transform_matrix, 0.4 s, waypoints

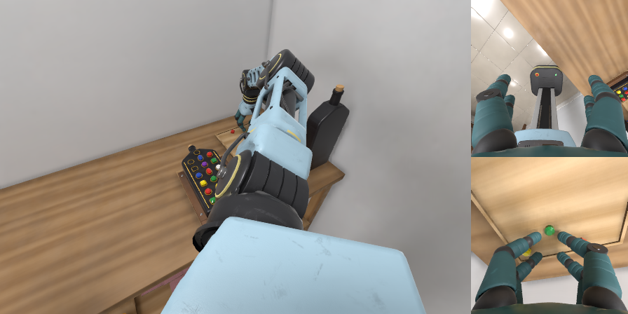R 177 -802 45, 7 -13 -99, 88 47 0, 23, tips 18 -20 131, 19 20 131, -19 20 131, -19 -20 131. L 445 -37 347, 0 0 -100, 0 -100 0, 112, tips 19 66 131, 19 -66 131, -19 -66 131, -19 66 131. Base. Head -77 44. Camera 70 -83 564, 15 -70 -70, -98 -22 0
right matrix: -0.466 0.882 0.070 0.177 0.873 0.471 -0.126 -0.802 -0.144 0.002 -0.990 0.045; gripper: 0.023; thumb: 0.018 -0.020 0.131; index: 0.019 0.020 0.131; middle: -0.019 0.020 0.131; ring: -0.019 -0.020 0.131
left matrix: 1.000 0.000 -0.001 0.445 0.000 -1.000 0.002 -0.037 -0.001 -0.002 -1.000 0.347; gripper: 0.112; thumb: 0.019 0.066 0.131; index: 0.019 -0.066 0.131; middle: -0.019 -0.066 0.131; ring: -0.019 0.066 0.131
base: 0.000 0.000 0.000
head: -1.351 0.775

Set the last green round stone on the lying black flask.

right matrix: -0.466 0.882 0.069 0.178 0.873 0.471 -0.127 -0.805 -0.144 0.001 -0.990 0.024
left matrix: 1.000 0.000 -0.002 0.445 0.000 -1.000 0.003 -0.037 -0.002 -0.003 -1.000 0.347
head: -1.349 0.776
